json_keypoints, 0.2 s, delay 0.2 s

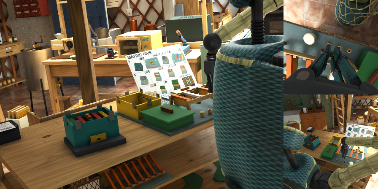R 490 -250 129, 1 1 -100, 4 100 1, 11. Base. Camera -737 1054 654, 78 -56 -28, -60 -79 -10
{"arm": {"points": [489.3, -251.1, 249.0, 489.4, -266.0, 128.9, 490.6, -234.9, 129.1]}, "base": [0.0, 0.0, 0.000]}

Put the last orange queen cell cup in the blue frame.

{"arm": {"points": [512.1, -167.2, 287.1, 512.0, -180.8, 167.1, 513.8, -153.3, 167.1]}, "base": [0.0, 0.1, 0.000]}
